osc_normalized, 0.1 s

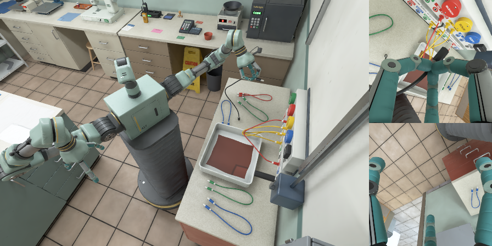R 218 -344 441, 0 0 -100, 57 82 0, 142, tips 0 -82 147, 71 41 147, -71 41 147. L 344 552 410, 63 8 -77, 77 9 63, 1, tips 0 10 131, 8 0 135, -8 0 135. Base. Camera 768 -232 1132, -50 35 -79, 65 76 -8

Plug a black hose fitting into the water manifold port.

[0.000, 0.000, 0.000, 0.000, 0.000, 0.000, -1.00, 0.000, 0.000, 0.000, 0.000, 0.000, 0.000, 0.000, 0.000, 0.000, 0.030, -0.139, -0.098, -0.004, -0.024, -0.176, 0.99, 0.000, 0.000, 0.000, 0.000, 0.000, 0.000, 0.000, 0.000, 0.000, 0.000, 0.000, 0.000]
